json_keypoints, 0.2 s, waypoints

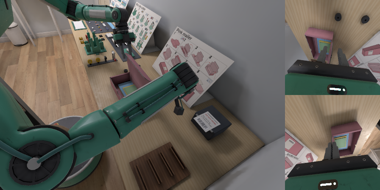R 631 -280 134, -9 46 -89, -99 -13 3, 2. L 583 59 149, 4 -46 -89, 99 14 -3, 34. Base. Camera 421 -621 569, 26 63 -74, 94 -32 5
{"right": {"points": [641.3, -334.7, 240.4, 642.0, -278.6, 133.8, 620.0, -281.5, 134.4]}, "left": {"points": [577.9, 113.8, 255.0, 609.7, 62.4, 147.9, 556.4, 54.7, 149.3]}, "base": [0.0, 0.0, 0.000]}

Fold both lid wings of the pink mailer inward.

{"right": {"points": [641.0, -334.3, 238.5, 640.3, -278.4, 131.9, 620.5, -281.0, 132.5]}, "left": {"points": [578.6, 105.7, 241.1, 594.2, 52.1, 134.4, 574.4, 49.1, 134.9]}}
